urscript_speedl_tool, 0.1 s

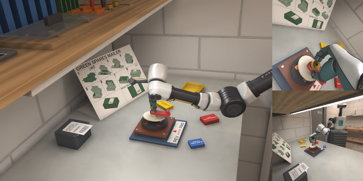R 30 624 1083, 0 100 0, -5 0 100, 37, tips 15 20 124, 24 72 125, 6 72 125, -10 40 66, -22 39 60. Base. Camera 1620, -4 45 89, 100 8 0

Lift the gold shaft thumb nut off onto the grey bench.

speedl(in_tool([0.000, 0.000, 0.000, 0.00, 0.00, 0.00]), a=5)
rq_move(178)
set_thumb([0.000, 0.018, -0.001])
set_index([0.000, -0.025, 0.000])
set_middle([0.000, -0.025, 0.000])
set_ring([0.000, 0.000, 0.000])
set_little([0.000, 0.000, 0.000])
set_base([0.000, 0.000, 0.00])
